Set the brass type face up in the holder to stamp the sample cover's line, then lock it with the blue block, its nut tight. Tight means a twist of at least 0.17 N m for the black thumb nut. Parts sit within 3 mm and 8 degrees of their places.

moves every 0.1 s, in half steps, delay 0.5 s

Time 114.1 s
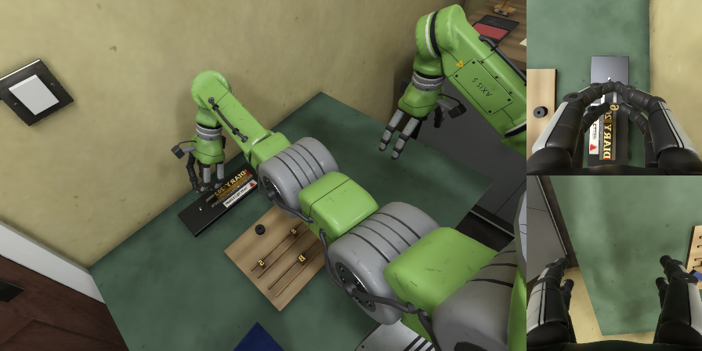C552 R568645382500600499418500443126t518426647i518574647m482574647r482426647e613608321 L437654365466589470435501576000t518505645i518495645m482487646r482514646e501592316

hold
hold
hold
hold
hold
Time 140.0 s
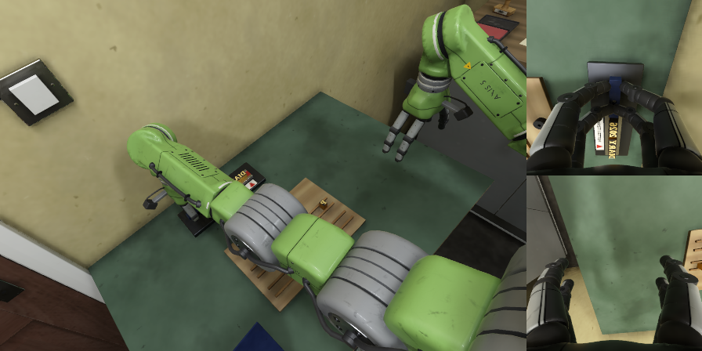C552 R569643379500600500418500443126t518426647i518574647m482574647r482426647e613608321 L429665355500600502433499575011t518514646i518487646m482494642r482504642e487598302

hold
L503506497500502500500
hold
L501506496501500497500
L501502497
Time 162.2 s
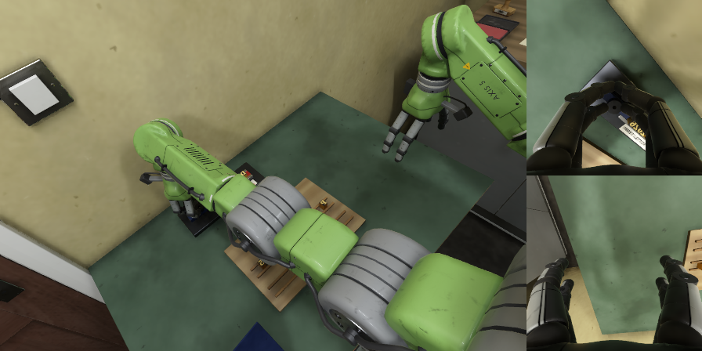C552 R569643379500600500418500443126t518426647i518574647m482574647r482426647e613608321 L427664357492600501518500598000t519505646i518495646m482484646r482518646e488595303

L504496499500500500500r500478491
L504494501t500493496i500513492m500516494r500484494
Lt500507499i500496498m500503498r500496498
L504494499500498500500t500516500i500483500m500495500r500505500
L503494497500484500500t500515501i500482501m500494500r500506500
L502494493500464500500r500506501
L502498487500432500500i500494501r500503501
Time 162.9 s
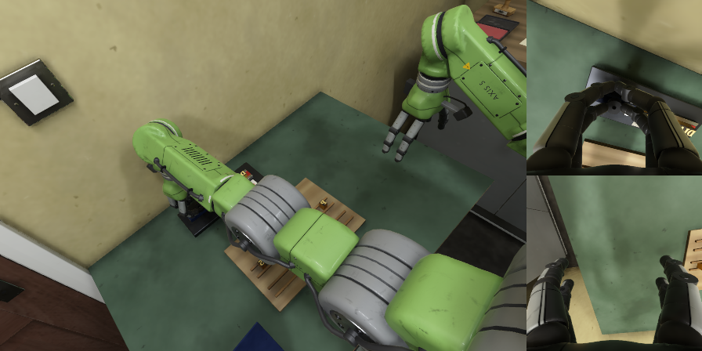C552 R569643379500600500418500443126t518426647i518574647m482574647r482426647e613608321 L427664359493600504549500587000t519505646i518495646m482484646r482517646e488594303

L500500483500404500500
L502500482500388500500m500501500
L505498483500384500500m500501500r500499500
L511498483500380500500
L512498485500380500500
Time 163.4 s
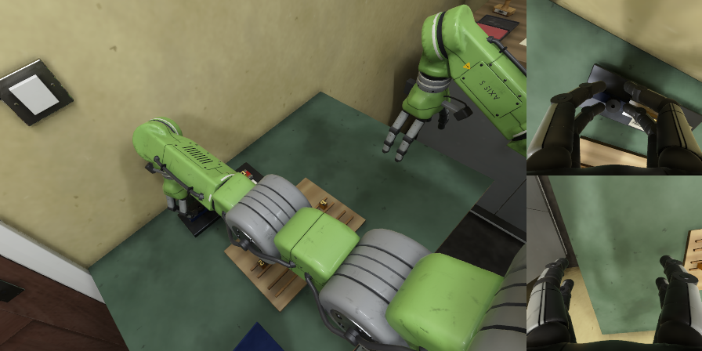C552 R569643379500600500418500443126t518426647i518574647m482574647r482426647e613608321 L427663359493600504542500591024t519521646i518481646m482478646r482522646e488594303

L515498488499380498500
L517498489499380498500
L519498493500380500500
L518498498498380501500
L518496502499380498500
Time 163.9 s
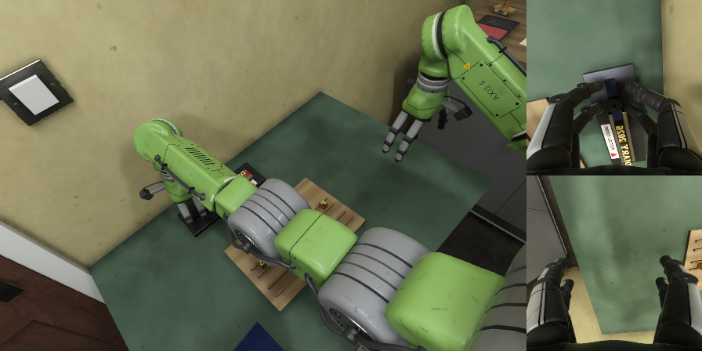C552 R569643379500600500418500443126t518426647i518574647m482574647r482426647e613608321 L428664354493600496444499583029t519522646i518477647m482477646r482523647e488597303

L518496504499380498500
L517498506500384500500
L514500508500392500500
L509502507500418500500
L506500504500446500500
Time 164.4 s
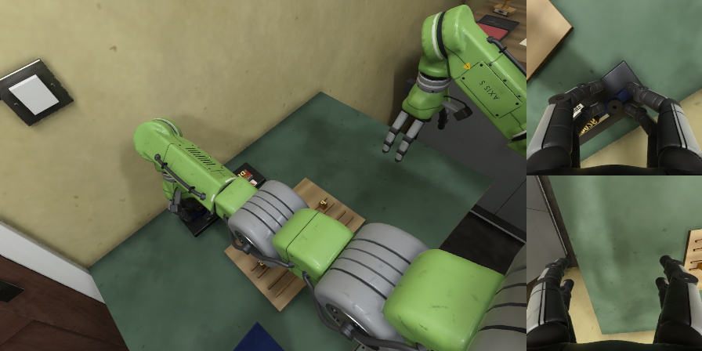C552 R569643379500600500418500443126t518426647i518574647m482574647r482426647e613608321 L432664352501600492401500488029t519522646i518477647m482477646r482523647e488598304

L504498501500474500500
hold
hold
L501498497502500499500
hold
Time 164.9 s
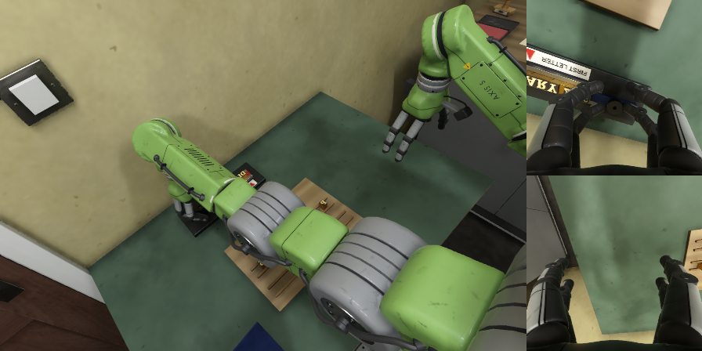C552 R569643379500600500418500443126t518426647i518574647m482574647r482426647e613608321 L435664355507600496453500412029t519522646i518477647m482477646r482523647e487599304

hold
L503498501t500498500i500503500m500502500r500497500
L503500501498502501500t500495500i500505500m500504500r500495500
L502498499499516503500i500505500m500504500r500495500
L500498494501536502500t500495500i500505500m500504500r500498500
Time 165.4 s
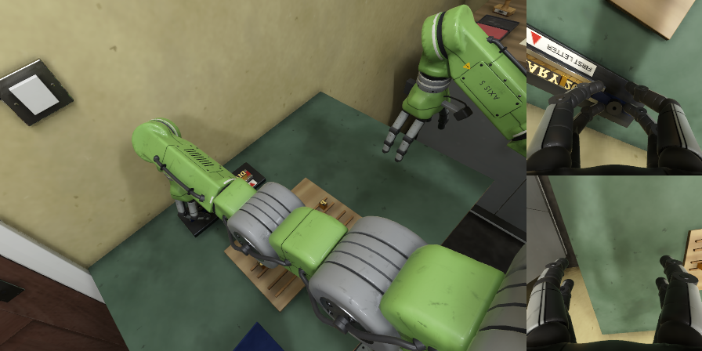C552 R569643379500600500418500443126t518426647i518574647m482574647r482426647e613608321 L436664355507600497464500407029t519522646i518477647m482477646r482523647e487600304

L497498491500568500500t500499500i500502499m500502500r500497499
L493498488500594500500t500497499i500506498m500506498r500491497
L490498491500612500500t500494497i500510496m500510496r500486495
L488498491500618500500t500493497i500510496m500512496r500485495
L488496496500620500500t500496498m500511496r500486495
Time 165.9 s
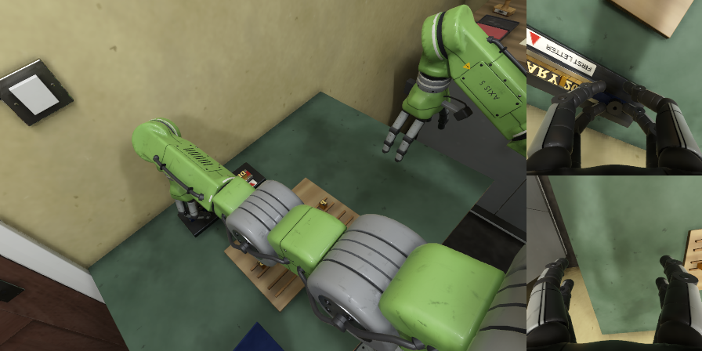C552 R569643379500600500418500443126t518426647i518574647m482574647r482426647e613608321 L435664355508600497463500407023t519519646i518480647m482480646r482520647e487599304

L487498498501620502500
L486498503501622502500i500501500
L488496507499622503500
L491496510498620501500
L491498512500620500500
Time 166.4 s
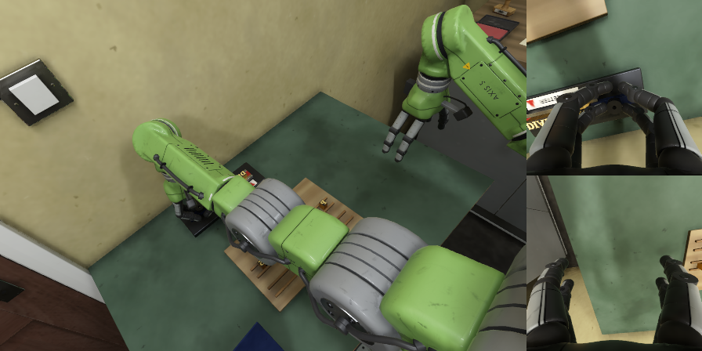C552 R569643379500600500418500443126t518426647i518574647m482574647r482426647e613608321 L432664353503600493405500468003t519511644i518491643m482483646r482519646e487598304

L494498513500620500500
L497496516501620502500
L502496516501616502500
L503498514502608499500
L504498511502582499500
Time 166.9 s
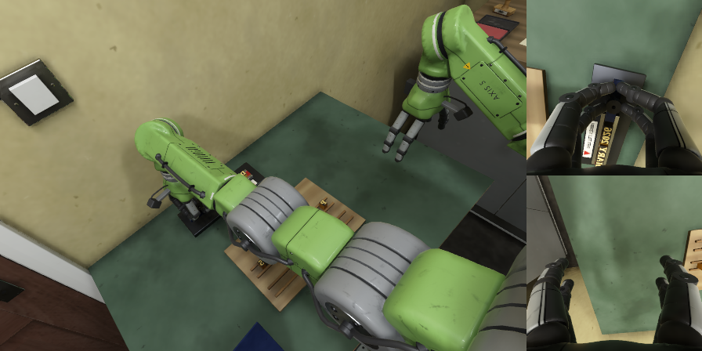C552 R569643379500600500418500443126t518426647i518574647m482574647r482426647e613608321 L428664354494600494428500570000t519510643i518494642m482482646r482518646e488596304

L505496507500554500500
L503496503500526500500
hold
hold
hold
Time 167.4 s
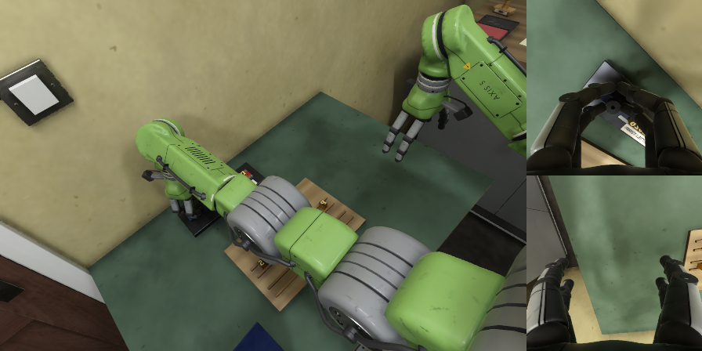C552 R569643379500600500418500443126t518426647i518574647m482574647r482426647e613608321 L427665358492600502525500597000t519510643i518494642m482481646r482516646e488595304

Lt500501500i500499500m500512496r500489496
L501494497t500504502i500495502m500508498r500494498
Lt500510503i500487504m500500499r500502500
Lt500511503i500485504m500497500r500506500
L501494496500484500500i500488502m500496500r500506500
L500496494500464500500t500504501
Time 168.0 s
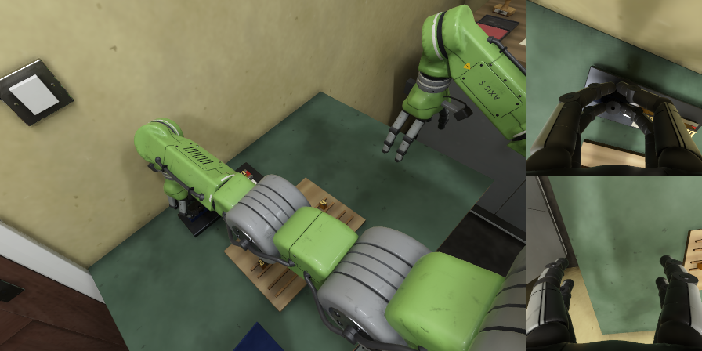C552 R569643379500600500418500443126t518426647i518574647m482574647r482426647e613608322 L428665359493600504549500587000t519510643i518494642m482481646r482516646e488595304

L500498487500432500500
L501498485500404500500t500501500
L504500482500388500500
L506500483500382500500m500501500
L510498481500380500500r500499500
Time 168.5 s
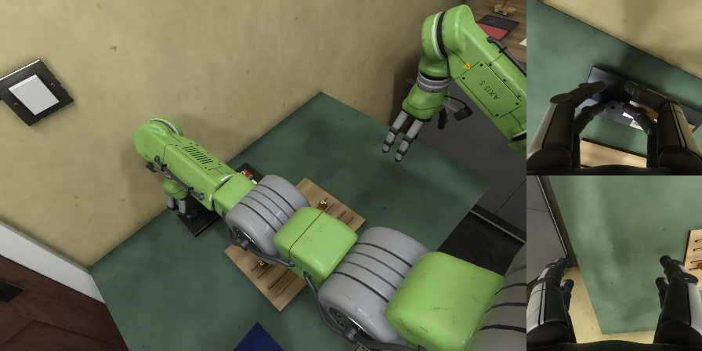C552 R569643379500600500418500443126t518426647i518574647m482574647r482426647e613608321 L427664359493600504545500589025t519521647i518480646m482478646r482521646e488595304

L512496485500380500500
L515498488500380500500
L516498490500380500500
L521500492500380500500
L520498497500380500500
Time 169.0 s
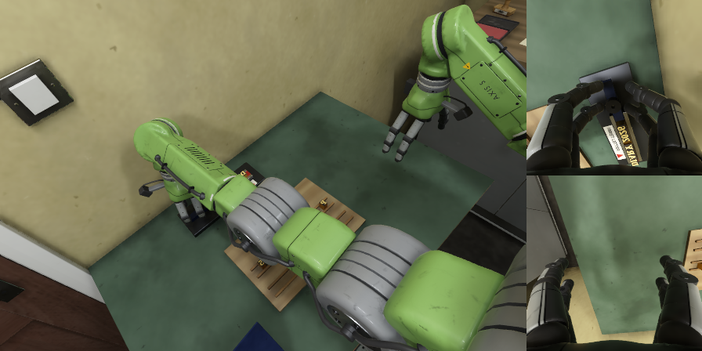C552 R569643379500600500418500443126t518426647i518574647m482574647r482426647e613608321 L427664355493600496453500588030t519523647i518477646m482477646r482523646e488597304

L520496501500380500500
L518496504499380498500
L515500507499384498500
L512500509500392500500
L509500507500418500500
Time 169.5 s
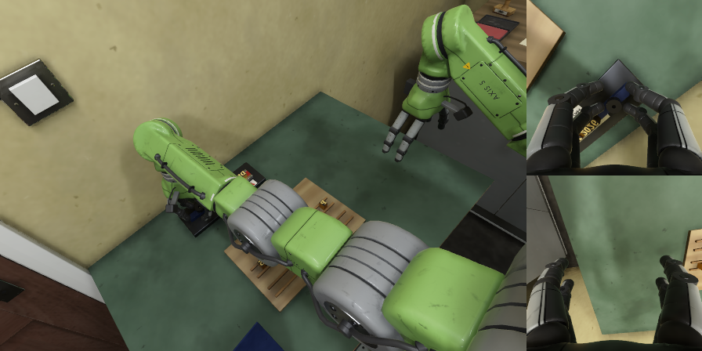C552 R569643379500600500418500443126t518426647i518574647m482574647r482426647e613608321 L431664353499600492400499499030t519523647i518477646m482477646r482522646e488598304

L508500504502446499500
L504498501502474499500
L504498499500492500500
L501498497
hold
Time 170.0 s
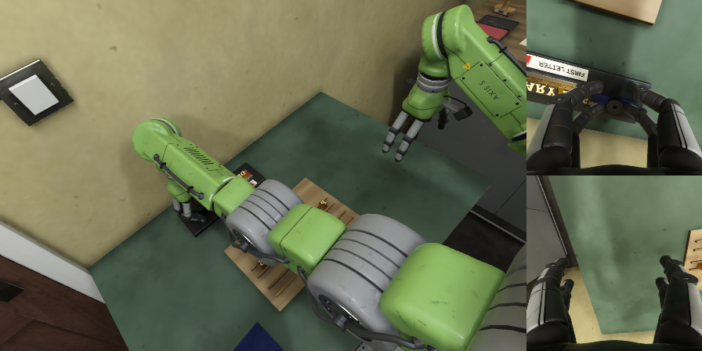C552 R569643379500600500418500443126t518426647i518574647m482574647r482426647e613608321 L435664355506600495442499418030t519523647i518477646m482477646r482522646e487599304

Lt500497500i500502500m500502500r500498500
L503496497t500495500i500504500m500505500r500496500
L502496495501502502500t500495500i500504500r500496500
L502496493501516502500t500495500i500504500m500505500r500496500
L501498491500536500500t500497500i500504500r500496500
L497498491500566500500t500498499i500503499m500504499r500496499
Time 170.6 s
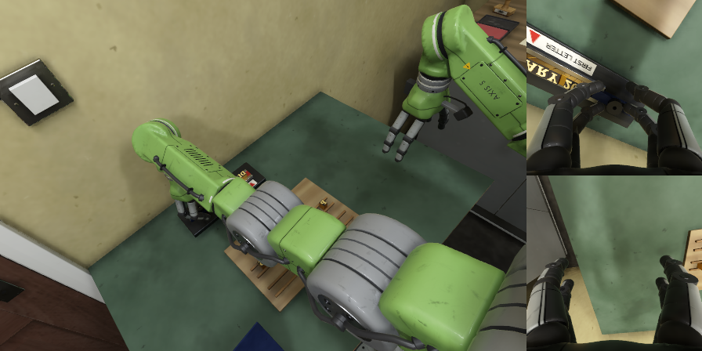C552 R569643379500600500418500443126t518426647i518574647m482574647r482426647e613608321 L435665355508600497464500407030t519523647i518477646m482477646r482522646e487599304

L493498488500594500500t500495498i500507498m500509497r500491497
L491498488500612500500t500494497i500509496m500513495r500488495
L488498490500618500500t500495498i500508497
L487498494499620503500
L486498497499622503500i500501500m500511496r500490496
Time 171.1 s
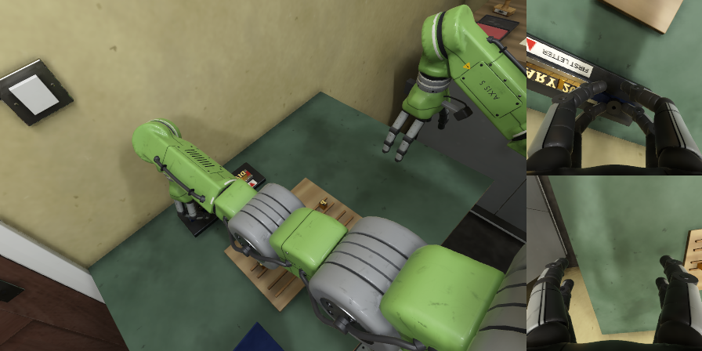C552 R569643379500600500418500443126t518426647i518574647m482574647r482426647e613608321 L435664354507600496453500412017t519516647i518482646m482481647r482519647e487600304

L485498501500622500500t500501500i500499500
L487498505500620500500t500506503i500492504m500502501r500498501
L488498509501620502500t500506503r500497501
L491498510501620502500m500503500
L496498512501620502500i500498501m500504499r500496500
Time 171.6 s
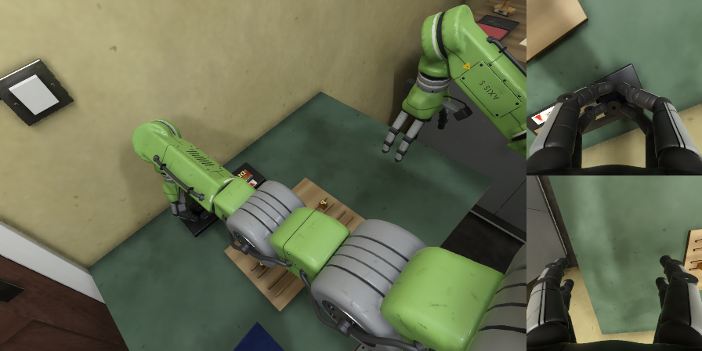C552 R569643379500600500418500443126t518426647i518574647m482574647r482426647e613608321 L432664352501600492401500490001t519509644i518492643m482483646r482517646e488599304

L498500513501620502500m500505499r500495499
L501500515498616501500r500494498
L502500512498608501500m500505498
L503500509501582502500m500506498r500493498
L504500505503554501500r500493498
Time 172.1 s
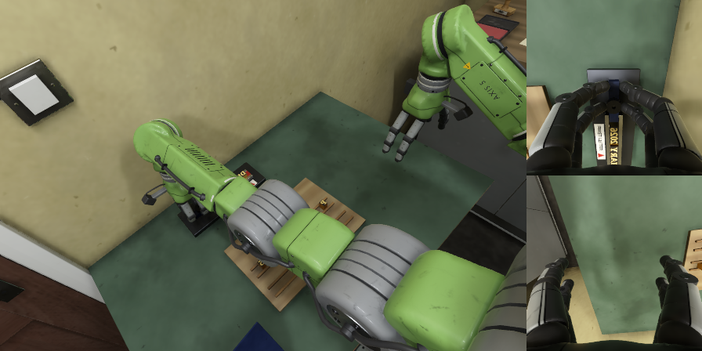C552 R569643379500600500418500443126t518426647i518574647m482574647r482426647e613608321 L427664354493600496445500584014t519515647i518485646m482482648r482518648e488597304

L504498501500526500500
L502498499500510500500m500507498r500492497
hold
Lm500508498r500491497
Lt500503500i500497500m500505497r500494497
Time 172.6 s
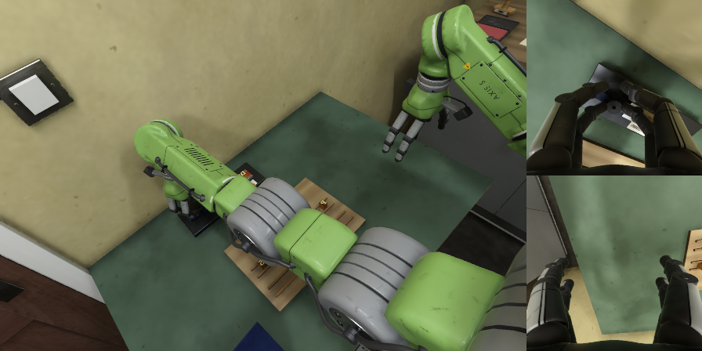C552 R569643379500600500418500443126t518426647i518574647m482574647r482426647e613608322 L427664358492600503538500593015t519515647i518484647m482482647r482518648e488596303

Lt500508500i500493500m500500498r500499498
Lt500507500m500499498r500500498
L501494497m500498498r500501498
L503494497500496500500m500498499
L502494495500482500500m500497500r500501499
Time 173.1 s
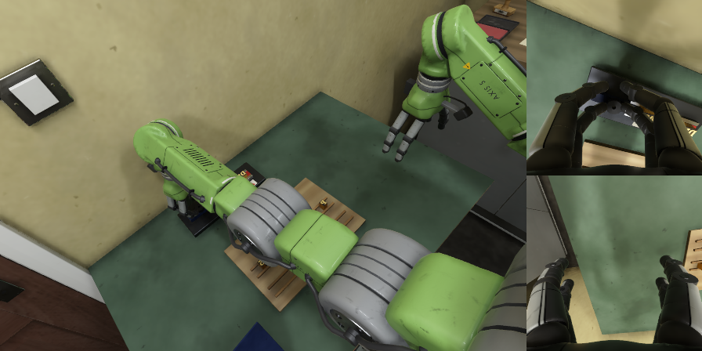C552 R569643379500600500418500443126t518426647i518574647m482574647r482426647e613608322 L427664359493600504549500587015t519515647i518484647m482482647r482518647e488596303

L502498493500464500500m500497502r500501500
L500498489500434500500r500502501
L501498485500406500500r500503502
L503498484500390500500
L505498483500382500500
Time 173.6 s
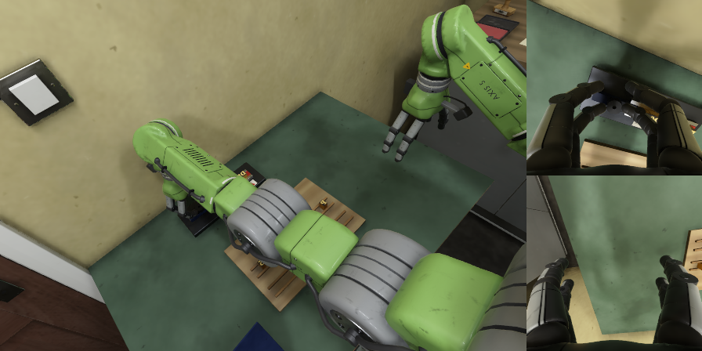C552 R569643379500600500418500443126t518426647i518574647m482574647r482426647e613608321 L427664358493600504547500588029t519523647i518478647m482480645r482520645e488596303

L509498484500380500500
L512498485500380500500
L517498487500380500500
L517496489500380500500
L519498493500380500500
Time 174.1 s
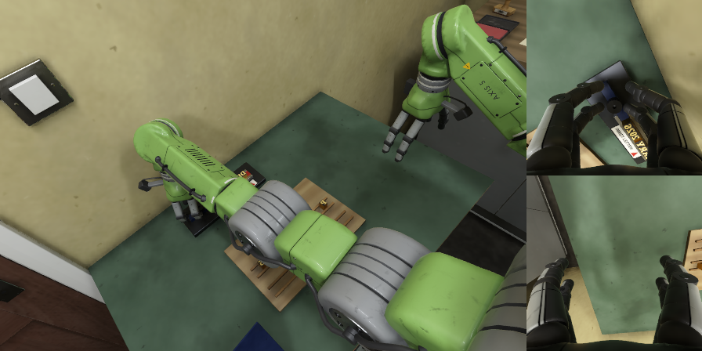C552 R569643379500600500418500443126t518426647i518574647m482574647r482426647e613608321 L427664355492600498474500597029t519523647i518477647m482477647r482523647e488597303

L520498497502380499500
L520498501502380499500
L517498505499380498500
L515498507499384498500
L514500508502392499500
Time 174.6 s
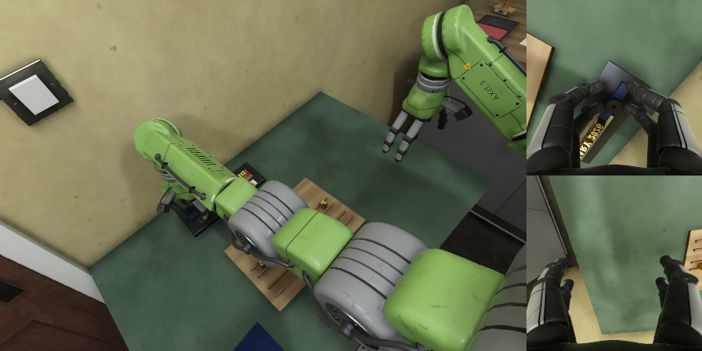C552 R569643379500600500418500443126t518426647i518574647m482574647r482426647e613608321 L430664352498600492402499521029t519523647i518477647m482477647r482523647e488598304

L510500505502416499500
L506500504500446500500
L503498501500474500500
hold
hold
